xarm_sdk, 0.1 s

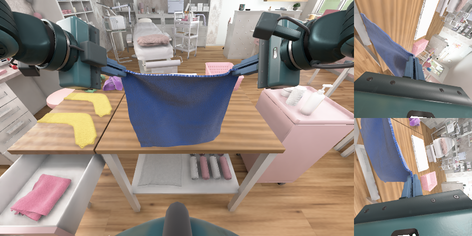R 456 -152 1145, 76 35 -55, 59 0 81, 3. L 450 140 1145, 75 -37 -56, 60 0 80, 3. Base. Head 0 40. Camera 114 0 1278, 77 0 -64, 0 -100 0
right.set_servo_cartesian([456.4, -151.6, 1145.0, 124.4, -11.9, 106.9])
right.set_gripper_position(22)
left.set_servo_cartesian([450.1, 140.2, 1144.9, 124.8, 12.7, 72.5])
left.set_gripper_position(21)
base.move(0.0, 0.0, 0.0)
head.move(0.1, 40.1)

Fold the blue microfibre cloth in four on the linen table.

right.set_servo_cartesian([456.5, -153.3, 1114.3, 126.6, -11.4, 104.9])
right.set_gripper_position(0)
left.set_servo_cartesian([451.3, 145.9, 1114.4, 127.5, 12.4, 74.6])
left.set_gripper_position(3)
base.move(0.2, 0.0, 0.0)
